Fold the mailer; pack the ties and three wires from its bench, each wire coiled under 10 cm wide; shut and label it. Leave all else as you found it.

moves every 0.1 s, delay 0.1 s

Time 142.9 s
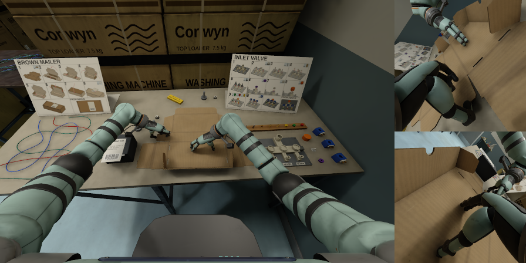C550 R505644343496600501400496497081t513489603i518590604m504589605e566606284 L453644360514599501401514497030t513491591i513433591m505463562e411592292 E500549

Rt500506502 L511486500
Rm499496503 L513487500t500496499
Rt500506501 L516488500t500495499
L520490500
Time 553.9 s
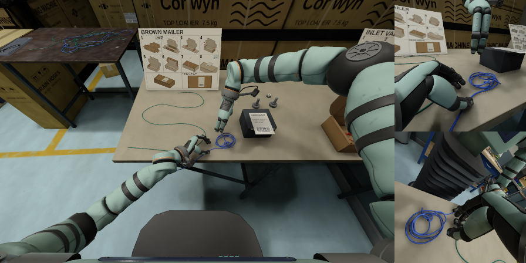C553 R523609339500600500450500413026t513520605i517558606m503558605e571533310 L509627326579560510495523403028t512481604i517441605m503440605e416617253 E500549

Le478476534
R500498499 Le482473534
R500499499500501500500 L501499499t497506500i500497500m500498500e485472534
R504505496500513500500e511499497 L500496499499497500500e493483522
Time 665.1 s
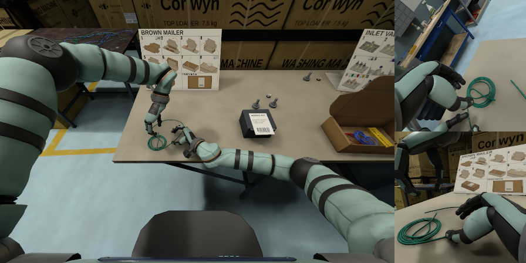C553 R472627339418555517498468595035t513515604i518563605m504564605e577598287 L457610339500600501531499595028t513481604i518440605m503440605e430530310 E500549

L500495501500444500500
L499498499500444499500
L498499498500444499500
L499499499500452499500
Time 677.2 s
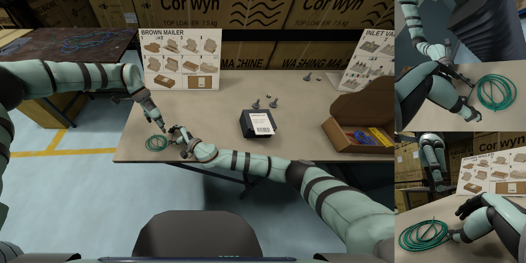C553 R469625339417552518498465594029t512518605i518560605m504560605e575600286 L458610340500600500421501561047t512502604i512423603m505463562e404537302 E500549

R491496488503499498500t501505500m500495500e494499503 L505504503501492500500t501490490i501509494
R490497488503499499500t500505500i500495500m500495500 L506503503500492500500t501489493i501510497
R490498488502499499500t500505500i500495500m500495500 L506504503500492500500t501490497i501510499
R491498488502499498500t500505500i500495500m500495500 L505505503500492500500t501490499i501505500
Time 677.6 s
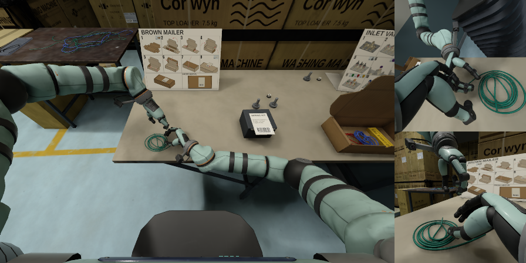C553 R465623334418554518496462592018t513524605i518555605m504555605e573600286 L460612342500600500414500551026t513489592i513436592m505463562e404539302 E500549

R491498488502499498500t500505500i500495500m500495500 L505505503500492500500t501491499i501505500
R491498488502499498500t500506500i500495500m500495500 L505504504501492500500t499500499i500502499
R491498488502499498500t500506500i500495500m500495500 L505504503501492500500t500498498i501507497m500500498
R490498488502499498500t500506500i500495500m500495500 L506504503500492500500t500502500i500502500m500501500
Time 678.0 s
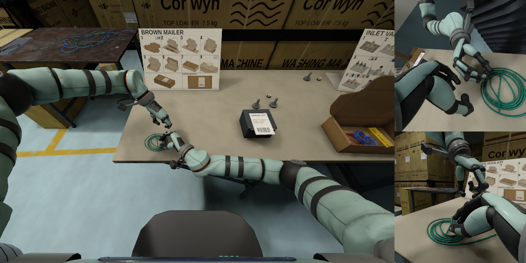C553 R461623330419556519493459591007t513529605i518549605m504549605e570601286 L462615344500600500408500540013t514479590i514443591m505463562e404540302 E500549

R490498488502499499500t500506500i500494500m500495500 L506504503500492500500t501498500m500500501
R491499488502499499500t500505498i500497499m500498499e492500501 L505504503500492500500t500499500i500501501m500500501
R494501491t501515494i499490496m500495498e494499501 L506504503501493500500t500492498i501507497m500500498
R498504496t502520492i499486494m500493497e496501499 L506504504501493500500t500499500i500501500m500499500
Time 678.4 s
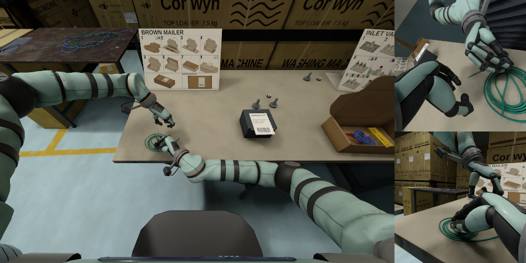C553 R457623325420557520491457590000t513535605i518544606m504543605e567602285 L464618346500600499404500529012t514479590i515445591m505464562e404542303 E500549

R500506499t502516494i499490496m500495498e498502498 L506504504500492500500t500500501i499497501m500500501
R501506499t502504499i499499500m500499500e498503498 L506504503500492500500i499495502m500500501
R501504499t501499500i499504501m500500501e499502498 L505504503500492500500t500501501
Re499501499 L505505503500492500500
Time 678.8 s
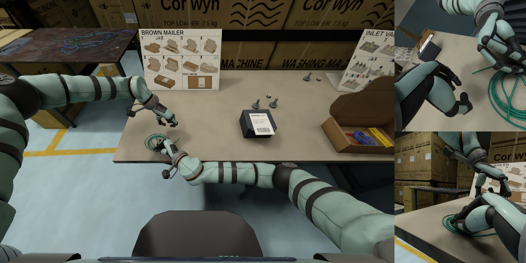C553 R456626324420557520491457590000t511538604i518539604m503542605e565603284 L467620348500600500402500518010t514477590i514445591m505463562e405544303 E500549

Rt502504499i500499500m500498499 L505505503501492500500
Rt503516494i499492496m501494497 L505504503501492500500
Rt505527488i498485492m501490494 L504502502500494500500
Rt506529485i497483490m501489494
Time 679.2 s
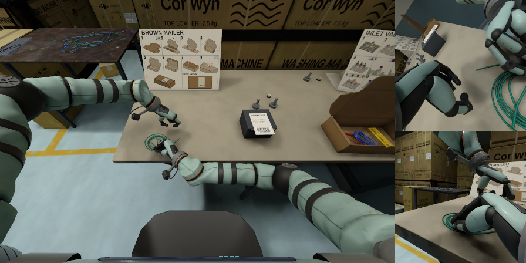C553 R456627324420557519491457590000t510538604i518540605m503543606e565603284 L469623350500600500400500505010t514477591i514444592m505464562e406545303 E500549

Ri497485492
Ri498485492 L501498499
hold
hold
hold
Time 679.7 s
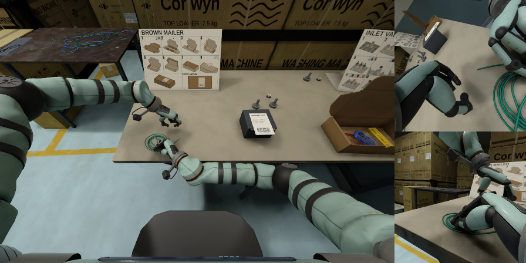C553 R456627324420557519491457590000t511542603i518538604m504543606e565603284 L469623351500600500400500503010t514477591i514444592m505464562e406545304 E500549

R502499499
Rt502501499i501500500m499497498
Rt503510496i499495497m500494497
R501498500t505521490i498487493m500490494
Rt506526486i497484491m501488493
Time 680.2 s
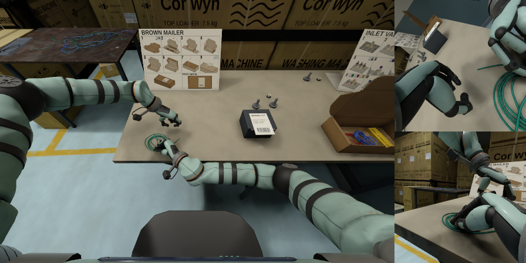C553 R456627324420557519491457590000t511541603i518539604m503543606e566604284 L469623351500600500400500503010t514477591i514444592m505464562e406545304 E500549

Ri498484491
R501500499500500499500
hold
Rm501488494
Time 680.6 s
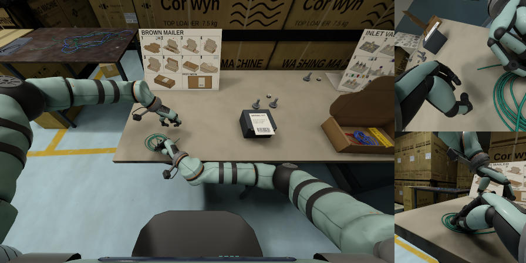C553 R456627324421558519491457590000t511543603i518537603m503543606e566603284 L469623351500600500400500503010t514477591i514444592m505464562e406545304 E500549

hold
hold
hold
R501499499
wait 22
R501492499 L495492493500509500500
R502484500500499499500 L489485488500519500500
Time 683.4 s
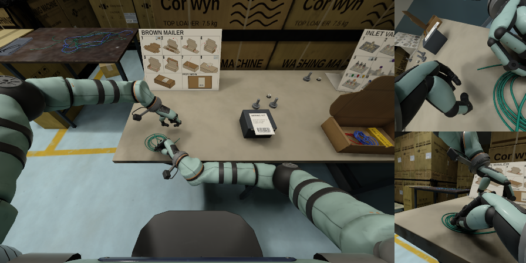C553 R456627324421558519490457590000t510544603i517537603m503543606e566603284 L469623350500600500400500505010t514477591i514444592m505464562e406545304 E500549

R511479502499495492500 L487482486500522500500
R520480503497490485500e522452538 L487482486500522500500
R526485506496488481500e523438541 L488482487500522500500
R529491510496488480500t503503498i500498499m501496498e519432536 L488482487500522501500
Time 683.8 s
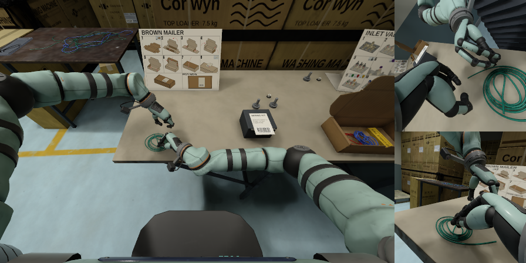C553 R462620325429569510476462589000t510544603i517537603m503543606e571592293 L463616345501600501407500537010t514477591i514444592m505464562e404542302 E500549

R530495512496487480500t502500499i501500501m501497499 L487482486500522501500
R530497512495487480500t501498500i501502501m500498499 L487483487499521500500
R529497513495488479500t500497500i501503501m500499499 L492489491499513500500
R529497513496488479500t500496501i501503501m500499500
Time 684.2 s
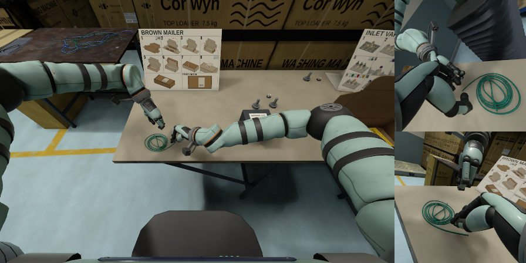C553 R475619330451587494450478584000t511541603i519539604m503543606e577564306 L457609340501600500422500563010t514477591i514444592m505464562e403537302 E500549

R529498513495487479500t500497500m500499500
R527498513495488481500t500498500
R518495510498494488500i501503501
Rt500499500i502502501
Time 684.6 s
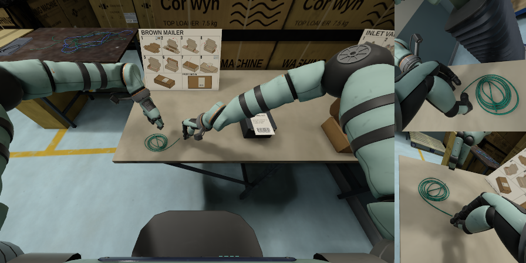C553 R487619335478596483433498575000t510540602i519539604m503543606e569534310 L457609339500600500423500564010t514477591i514444592m505464562e403536302 E500549

hold
Rt499499500
hold
hold
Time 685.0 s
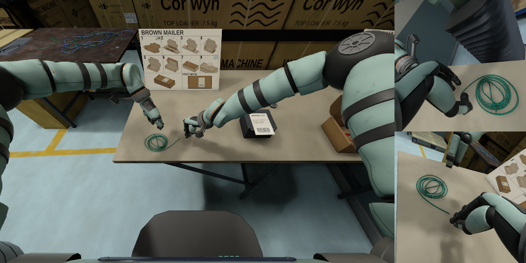C553 R488619335481597483433500574000t511540602i520539604m502543606e566529309 L457609339500600500423500564010t514477591i514444592m505464562e403536302 E500549

hold
Rt499500500
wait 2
Lt500502504i500497505m500500504
Lt500511511i498487512m499499517
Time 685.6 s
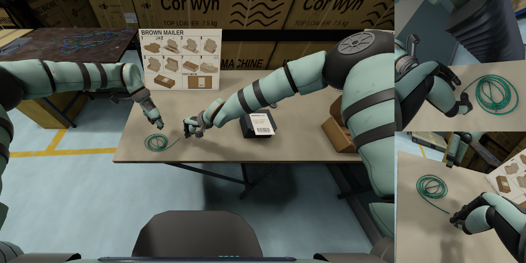C553 R488619335481597483433500574000t511540602i520539605m502543606e566529309 L457609339500600500423500564010t514477591i514444592m505464562e403536302 E500549

Lt501521514i501475513m498481536
Lt501527509i502474507m498454538
Lt500523503m499454526
Rt499499500 Lt498514499i503493500m500467508
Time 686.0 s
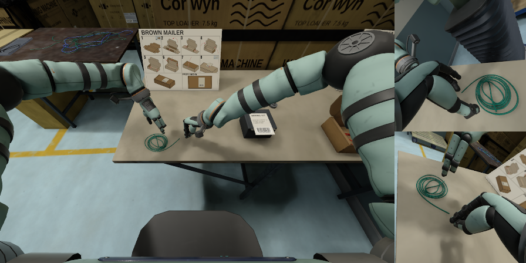C553 R488619335481597483433500574000t511540602i520539605m502543606e566529309 L457609339500600500423500564060t515500605i515417605m503437603e403536302 E500549

Lt498507499i503495500m500482500
Lm500491499
Rt499500500
Ri500501500m499499500
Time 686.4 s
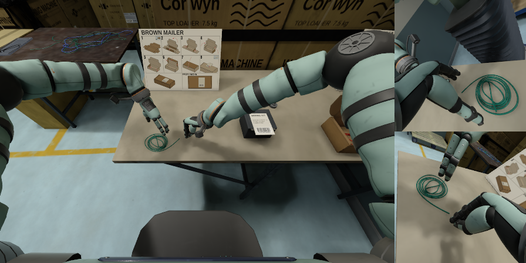C553 R488619335481597483433500574000t511540602i520539605m502543606e566529309 L457609339500600500423500564080t513510603i518412605m503411605e403536302 E500549

Rt499498500i500503501m500499499
Rt498486503i501515504m501494493
Rt499473504i501532504m502490479
Rt496460502i498541500m502493466
Rt497461498i493536496m501500466
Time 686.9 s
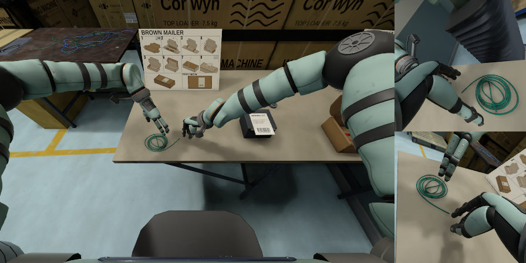C553 R488619335481597483433500574011t510524605i522560609m504534593e566529309 L457609339500600500423500564080t513510603i518412605m503411605e403536302 E500549

Rt502472497i494520496m500505478
Ri496510497m500504490
Ri497503499
Rt502498499i498502499
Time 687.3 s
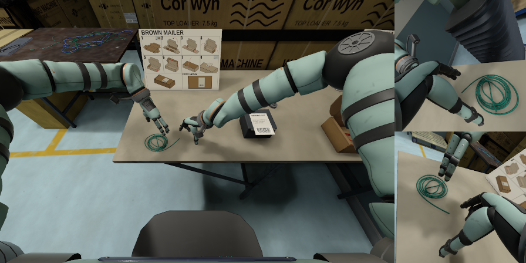C553 R488619335481597483433500574060t510490603i515588604m504537564e566529309 L457609339500600500423500564080t513510603i518412605m503411605e403536302 E500549

hold
Rt501507501i499497501m501499500 Lt500492501i500504501m500504500
Rt501511498i500492501 Lt500486501i500510501m500510500
Rt501516492i499486493 Lt500485501i500511500m500512500
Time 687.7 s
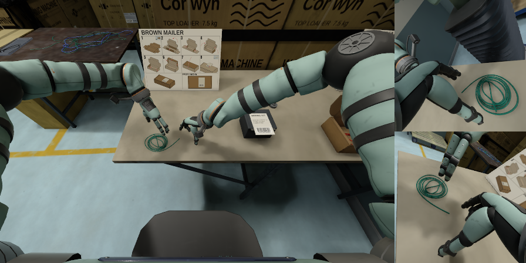C553 R488619335481597483433500574057t512493603i513588604m505537563e566529309 L457609339500600500423500564080t513506604i518415606m503413605e403536302 E500549

Rt501515488i500487490m500500499 Lt499488500m500512500
Rt501511489i500489487 Lt499489500i500507499m500512500
Rt500504494i500492492 Lt500494500i500510500m500512500
Rt500503497i500497496 Lt500495500i500505500m500505500
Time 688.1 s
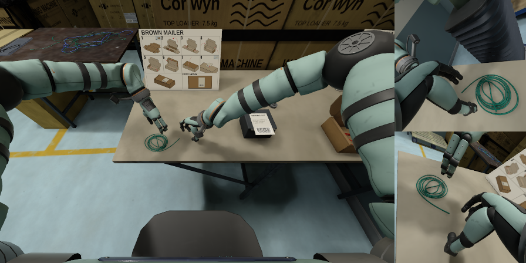C553 R488619335481597483433500574031t513510592i513570594m505537562e566529309 L457609339500600500423500564051t512491605i518427605m503428605e403536302 E500549

Rt500502499i500497499 Lt500497500i500505500m500505500
Rt500504499i500499499 Lt500496500m500501500
Rt500501500i500499500 Lt500501500i500501500
Lt500497500i500503500m500502500
Ri500499500 Lt500501500i500501500m500501500
Ri500499500 Li500501500
Lt500501500
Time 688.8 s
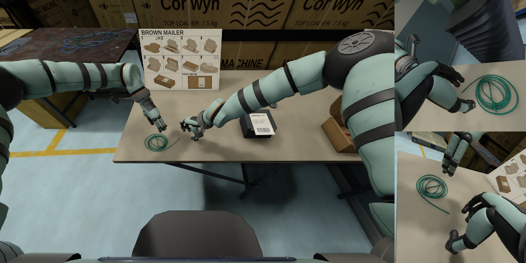C553 R488619335481597483433500574026t513513591i513565591m505537562e566529309 L457609339500600500423500564040t513487605i518434605m503434605e403536302 E500549

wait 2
Rt500504500i500496500 L499505495500495500500t500496500i500504500m500504500
Rt501509500i501495500 L498512492500489500500t500491500i500510500m500510500
Rt501510500 L498514491500487500500t500488500i500512500m500512500
Ri501495500 L498514491500487500500t500494500i500506500m500505500
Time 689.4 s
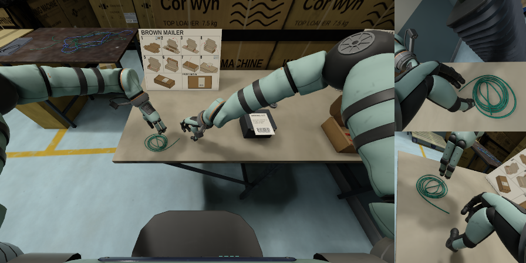C553 R488619335481597483433500574019t514518591i514562592m505537562e566529309 L457613338500600500417500556029t513482605i518440606m503440605e401538300 E500549

Rt500500499i500495500 L498514491500487500500t501492498i500505499m500503499
Rt500498500 L498514491500487500500t500499500i500503500m500502500
Rt500499500 L498514492500488500500t500497500m500503500
R500499499t500501500 L498513492500488500500t500493498i500506498m500503499
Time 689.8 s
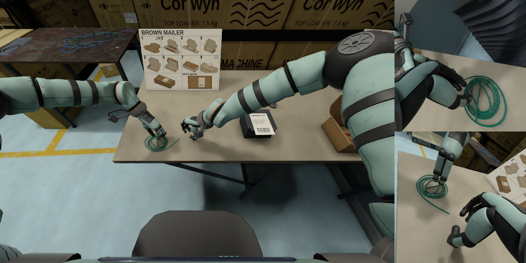C553 R488619335481597483433500574014t514521590i514557592m505537562e566529309 L455620334500600500408500538016t513475604i518447605m503446605e395540297 E500549

R498501499t500503499i501496499 L499509494501487500500t500499500i500501500m500502500e493501495
R495502500499500501500t500502500i500499500 L499505496501488500500t500496499i500503499m500502499
R493503500t500503499i500497499 L500505497500493500500t501489497i499507498m500504499
R493503500t500500501i499501500 L501507498t500500501i499500500m500501500
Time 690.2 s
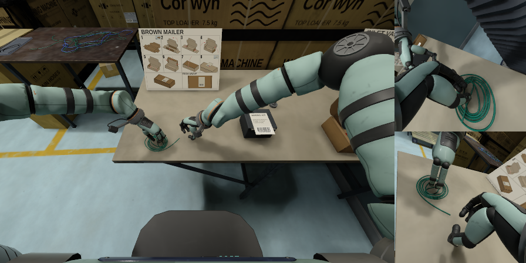C553 R486620336480596482433500574010t514523590i515555591m505537562e565529310 L455624332500600500402500521009t513471603i518450605m503448605e392541294 E500549

R494503501499500501500i500501500 L501509499t500495499i500503499m500502500
R494503500 L501508500t499510502i501491502m500495501
R493503500 L500504500500503500500t499514501i501487501m500489501
R493503500500500501500 L500500500500507500500t500519501i500483501m500486500
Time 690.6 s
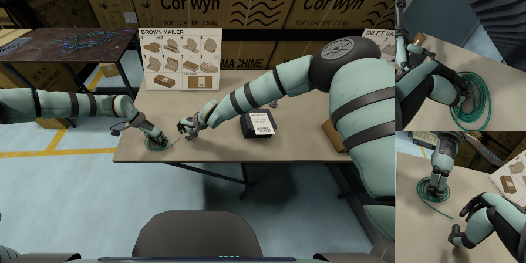C553 R483622336479596481433501574011t514523591i515556591m505537562e562531310 L455628332500600500402500521008t513470603i518450604m503448605e392543295 E500549

R494503500 L500499500500508500500t500516500i500484500m500487500
R494502501499500501500 L500499501500508500500t500513500i499488500m500490500
R493503500499500501500 L500499501500508500500t500511500i500492500m500491501
R494503500500500501500 L499499500501508500500
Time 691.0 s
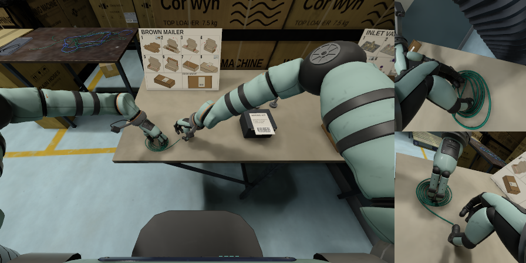C553 R480624337478595479433501574011t514523591i515556591m505537562e558533311 L454628333501600500406501533035t513483603i518435605m503436604e394545296 E500549

R497501500500500501500 L499499500501509501500t500511501m500494501
L500499500500509501500t500511501m500494501
L500499500500508500500t500511501m500495501
L500499501500507500500t500511501
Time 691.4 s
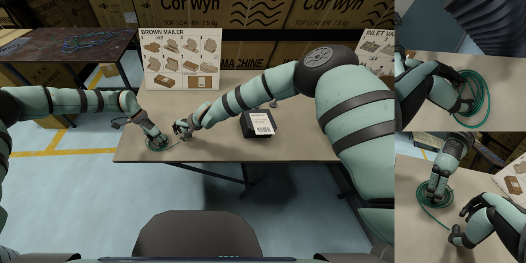C553 R478624337477595479433500574011t514523591i515556591m505537562e556534311 L454628334500600500411500545039t513485604i518433605m503434605e396545298 E500549

L500499500500505501500i500496501
Lt499511500m500496501
L500499499500500500500t499511500
Lt499511500m500497501
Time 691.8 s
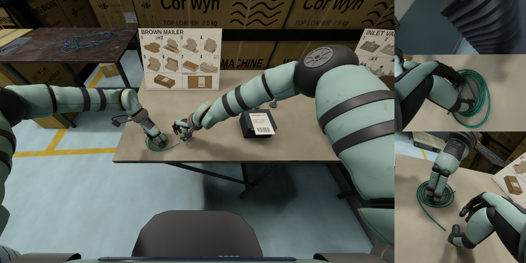C553 R478624337477595479433500574011t514523591i515556591m505537562e556535311 L453628334500600500413500550040t513486605i518434606m503433605e398545299 E500549

R500499497500501500500 Lt499511500
R500502493501504499500 Li500496500m500498501
R499505488501507499500e508516501
R498507486501509499500e506520501 Lt499511500
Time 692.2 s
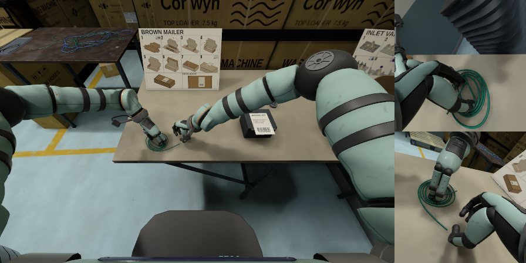C553 R478626335477595481436500577011t514523591i515556591m505537562e558537311 L453628334500600500413500550041t513487605i517434606m504433605e398546299 E500549

R497507487502508498500e506520500
R499506492502505499500e502515500 Lm500498500
R500506497e500509500
R500507498e499508500 Lt499510499i501495500m500499500
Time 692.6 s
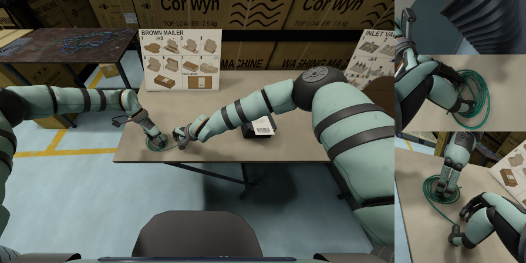C553 R477629332477596485444500583011t514523591i515556591m505537562e560544311 L453628334500600500413500550041t513488605i517435605m504433605e398546299 E500549

R501506499e499507500
R501503499e499504500
Re499502500 Lt500501500i500501500m500501500
Lt501492500i500505500m500503500
Rt500503500i500498500 Lt501485498i500510498m500505499
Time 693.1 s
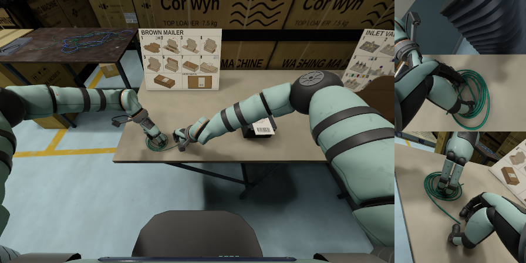C553 R477632332477596485444500583010t514523590i515556591m505537562e560547311 L453628334500600500413500550041t512488604i518435605m504434605e398546299 E500549

Rt500505500i500495500 Lt501484498i500510498m500505499
L501499499t500495499i500505499
Ri500495500 Lt499510502i500491502m500496501
Ri501495500 Lt499513502i500490502
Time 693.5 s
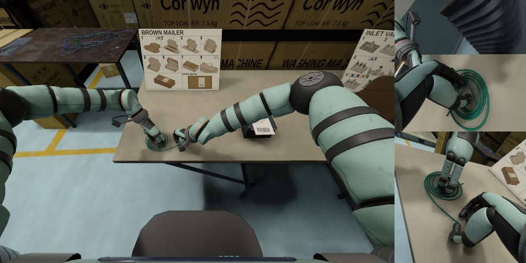C553 R477632331477596485444500583005t515527590i515552591m505537562e560547311 L453628334500600500413500550020t513474603i518445604m504439604e398546299 E500549

Ri501495500 Li500491501
Rt500501500i501495500 Lt500507500i500494500
Rt500503500i500495500 Li500495500
Ri500495500 Lt500505500
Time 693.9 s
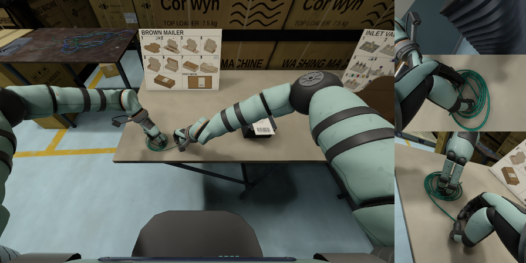C553 R477632332477596485444500583001t515528590i516547592m505537562e560547311 L453628334500600500413500550037t512485604i518436605m504435605e398546299 E500549

Rt500504501 Lt500505500
Rt500504501
Ri501496499 Lt500506500m499498500
Rt500504500 Li500496500
Rt500504500
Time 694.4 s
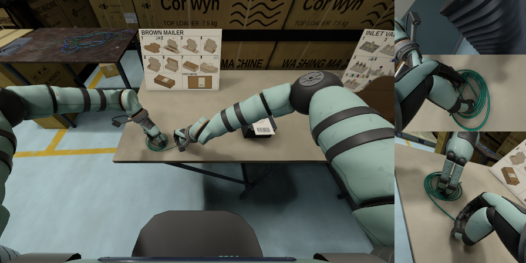C553 R477632332477596485444500583000t515532591i516543592m505537562e560547311 L453628334500600500413500550038t513486604i518435605m503435605e398546299 E500549

Rt500502499i500498498
Rt500504497i500495496m500500499 Lt500506501m500497501
Rt500506496i501493495m500500497
hold
Rt501507497m500500497
Rm500500497 Li500498500
Lm501497500
Rm500500497
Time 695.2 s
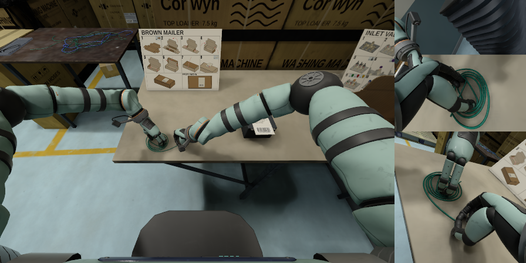C553 R477632332477596485444500583000t515532590i516542592m505537558e560547311 L454628334500600500413500550039t513486605i518434605m503435605e398546299 E500549

Lm501496501
R501499500m500500498 Lt499507500m500497501
R503497500499500501500m500500498
R505494500m500500498
R506493499499500502500t500506497i501494496 Li501499501
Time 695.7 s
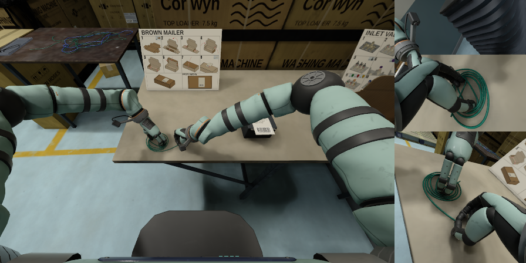C553 R478631332477596484444500583000t515532590i516542592m505537554e561547311 L454628334500600500413500550040t513487605i518433605m504434605e398546299 E500549

R505493499499500502500t500504498i501496497m500501499
R503495499t500503499m500500501
Lt500506499i500499500
Rm500500502 Lm499497500
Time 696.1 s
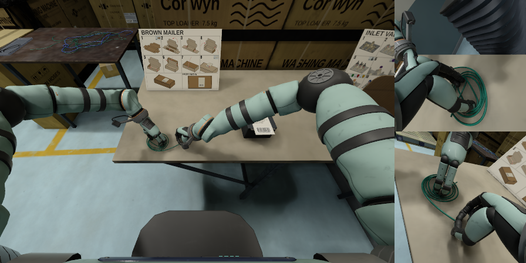C553 R479629332475595483444500583000t515532591i516543592m505537554e564545311 L454628334500600500413500550041t513488605i518434606m504434605e398546299 E500549

hold
R502498499499500501500 L500500499500497500500
R508496499497503505500m500500501 L500500499500479500500
R514495499496506509500 L501500499501459501500t500505501i500500499m499497501
R517495499495507510500 L501500499501450501500
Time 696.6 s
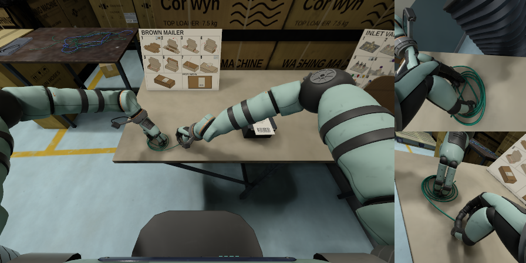C553 R480629332472594482445500584000t515532591i516543592m505538555e567546311 L453628334500600500407501538041t513488604i518434606m504434605e395545297 E500549

R518496498495507510500 L501500500500449500500t500504501i500499500
R518497498496506510500 L503501500500451499500
R518497499497506509500t500504498 L505501498500454499500
R518497500498506508500i501495497 L503500499500455499500e561446527
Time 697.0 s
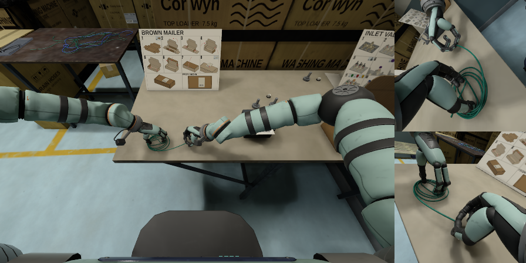C553 R487627332456587479454498589000t515533591i516543592m505537556e581554308 L454628335500600500406500465041t512488605i518435605m503435605e391535294 E500549

R519497499499505508500t500503499i500496498m500500499 L499499502500455500500t504502500e547469517
R518496498499505509500 L497499501501453501500e530489511
R518496497499506509500 L497500499501451501500t503502500i500498500e514504508
R519497496499506508500t500504498i501496497 L497500498500449502500i500499500e503517507
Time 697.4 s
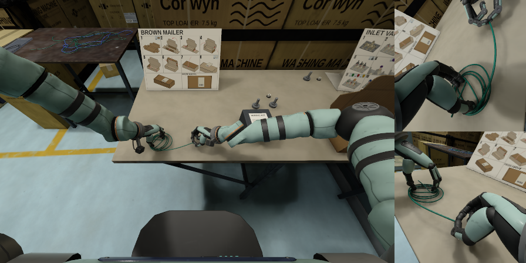C553 R494626331444581481462495593000t515532591i516542592m505537555e592561300 L454628334502600500449501414041t512488604i518434605m503434605e410519301 E500549

R520498496500506508500i501495496 L498500497499449501500i500501500e499527507
R522498497500506508500t500505497i501494496m500500499 L499500497499449501500i500501500m500497501e497536507
R523498498500506508500t501506497 L500500498500448501500e504536509
R518498498501504506500t500505497m500500498 L500500498500458501500m500498501
